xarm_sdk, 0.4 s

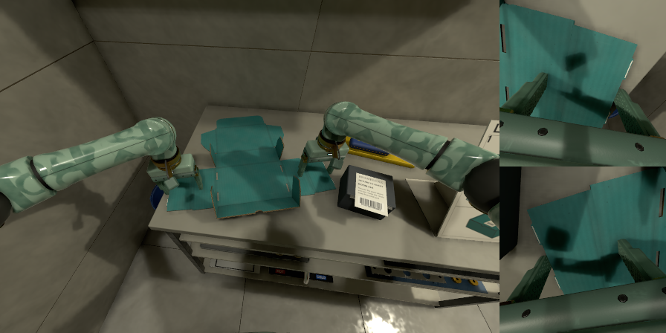R 599 -230 17, 0 5 -100, -11 99 5, 91. L 548 189 16, 0 -4 -100, -11 99 -4, 91. Base. Head -2 50. Camera 210 -3 513, 64 -2 -77, -3 -100 0
right.set_servo_cartesian([599.1, -229.8, 16.9, 177.4, 0.5, -173.5])
right.set_gripper_position(706)
left.set_servo_cartesian([548.3, 189.4, 16.3, -177.7, -0.2, -173.4])
left.set_gripper_position(706)
base.move(0.0, 0.0, 0.0)
head.move(-1.8, 50.0)

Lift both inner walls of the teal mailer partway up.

right.set_servo_cartesian([597.4, -220.4, 41.9, 175.3, 0.3, -173.1])
right.set_gripper_position(695)
left.set_servo_cartesian([548.8, 179.9, 40.9, -175.6, -0.1, -173.4])
left.set_gripper_position(694)
